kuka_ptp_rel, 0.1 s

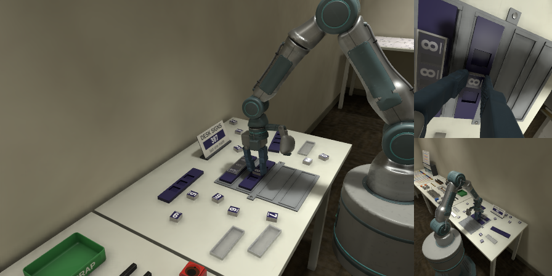R joints -10 30 120 2 39 -85, 442 81 31, -16 -1 -99, -98 -6 16, 30. Torso joints 75. Base. Camera -32 1035 678, 54 -72 -44, -80 -60 -1

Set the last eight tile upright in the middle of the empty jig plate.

PTP_REL {A1 0.21, A2 0.20, A3 -0.12, A4 0.50, A5 0.13, A6 -0.67}
GRIP(40.3)
